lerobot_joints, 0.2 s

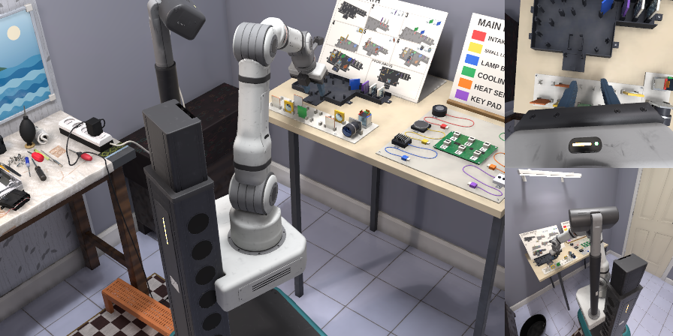R joints -36 6 114 -8 35 16, 481 280 882, 38 18 -91, 43 -90 0, 44. Torso joints 273. Base. Camera -693 -1308 1968, 41 71 -57, 84 -54 -7
{"j1.pos": -36.4, "j2.pos": 6.2, "j3.pos": 114.5, "j4.pos": -8.4, "j5.pos": 35.3, "j6.pos": 16.4, "grip.pos": 40, "t1.pos": 273.0, "forward.pos": 0.0, "left.pos": 0.0, "turn_left.pos": 0.0}

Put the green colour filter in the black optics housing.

{"j1.pos": -40.8, "j2.pos": 2.1, "j3.pos": 119.7, "j4.pos": -15.8, "j5.pos": 36.6, "j6.pos": 33.8, "grip.pos": 40, "t1.pos": 272.9, "forward.pos": 0.0, "left.pos": 0.0, "turn_left.pos": 0.0}
